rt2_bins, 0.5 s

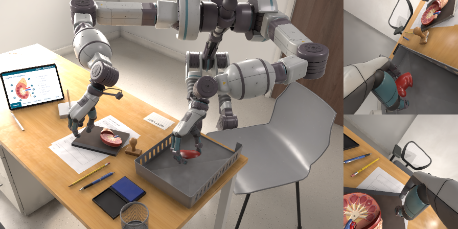R 651 -645 51, -11 -9 -99, 64 -77 0, 13, tips 22 34 153, 23 82 155, 9 54 93. L 806 -232 61, 33 23 -91, -57 82 -1, 62, tips 22 -17 153, 30 -101 155, 6 -96 154. Camera 1659 -386 839, -82 8 -57, 6 100 4

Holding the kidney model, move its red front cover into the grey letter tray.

0 128 128 126 128 128 128 226 128 128 128 128 128 128 128 128 128 129 131 109 128 128 128 155 128 128 128 128 128 128 128 128 128
